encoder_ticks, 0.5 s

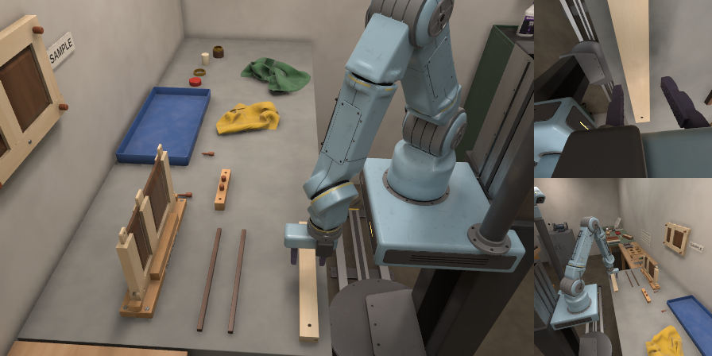R joints -50 33 -5 133 6 16 -58, 317 263 55, 1 0 -100, 100 1 1, 48. Torso joints 583. Base. Camera 408 843 745, 3 -77 -63, -100 -6 2
1480,2426,1991,3564,2113,2229,1384,48,583,0,0,2048

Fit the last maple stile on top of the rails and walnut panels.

1488,2440,2001,3567,2124,2206,1388,48,583,0,0,2048
